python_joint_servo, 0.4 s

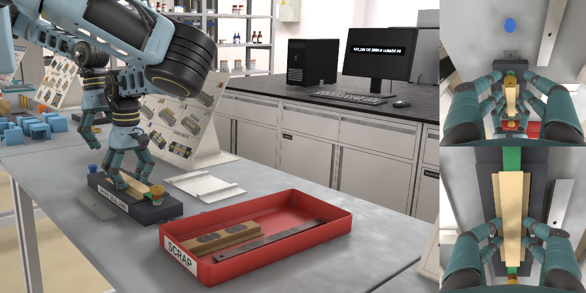R joints 61 19 -97 100 -120 80 86, 352 -1 897, 0 0 -100, -100 0 0, 29, tips 19 -22 130, 19 23 131, -19 23 131, -19 -25 131. L joints 73 58 -100 123 -108 64 67, 359 147 956, 0 -20 -98, 100 -1 0, 34, tips 19 25 131, 19 -25 131, -19 -25 131, -19 24 131. Torso joints 831. Base. Camera -53 -843 1232, 60 75 -27, 78 -62 0
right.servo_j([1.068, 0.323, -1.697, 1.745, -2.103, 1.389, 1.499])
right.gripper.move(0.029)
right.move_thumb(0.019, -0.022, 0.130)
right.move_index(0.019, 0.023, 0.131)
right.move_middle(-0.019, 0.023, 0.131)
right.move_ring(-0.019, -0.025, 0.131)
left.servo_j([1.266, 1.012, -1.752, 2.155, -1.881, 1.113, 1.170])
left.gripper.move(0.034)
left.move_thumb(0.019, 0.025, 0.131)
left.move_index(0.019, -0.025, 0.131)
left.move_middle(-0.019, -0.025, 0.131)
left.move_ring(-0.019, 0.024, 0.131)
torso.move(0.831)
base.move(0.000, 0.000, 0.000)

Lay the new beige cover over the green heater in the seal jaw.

right.servo_j([1.104, 0.320, -1.660, 1.776, -2.060, 1.436, 1.504])
right.gripper.move(0.032)
right.move_thumb(0.019, -0.024, 0.131)
right.move_index(0.019, 0.024, 0.131)
right.move_middle(-0.019, 0.024, 0.131)
right.move_ring(-0.019, -0.023, 0.131)
left.servo_j([1.241, 1.071, -1.739, 1.979, -1.772, 1.045, 0.909])
left.move_middle(-0.019, -0.025, 0.130)
